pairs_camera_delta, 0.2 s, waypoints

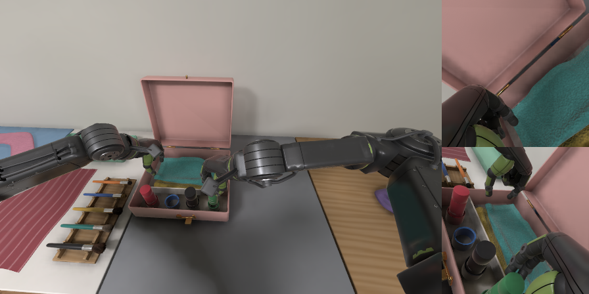R -22 116 477, -12 75 65, -60 -57 56, 21, tips 15 29 124, 24 65 125, 6 65 125, -10 42 56, -22 42 51. L -214 62 565, 1 72 69, -20 68 -71, 27, tips 15 -18 124, 15 -76 126, 6 -44 74, -10 -40 66, -21 -39 59. Base. Head -3 44. Camera 544, 0 -71 -70

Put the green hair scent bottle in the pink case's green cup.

R: position x=+0 y=+11 z=+10 rotation rx=+0.0 ry=+0.0 rz=+0.1 grip=-15 thumb thumb_x=+2 thumb_y=+20 thumb_z=-7 index index_x=-1 index_y=-10 index_z=-3 middle middle_x=+0 middle_y=-9 middle_z=-4 ring ring_x=-1 ring_y=+0 ring_z=+1 little little_x=+0 little_y=+0 little_z=+0 | L: position x=+0 y=+0 z=+0 grip=-1 thumb thumb_x=+0 thumb_y=+0 thumb_z=+0 index index_x=+0 index_y=+0 index_z=+0 middle middle_x=+0 middle_y=+0 middle_z=+0 ring ring_x=+0 ring_y=+0 ring_z=+0 little little_x=+1 little_y=+0 little_z=+0 | base forward=+0 left=+0 turn_left=+0.0 | head pan=+0.1 tilt=+0.0
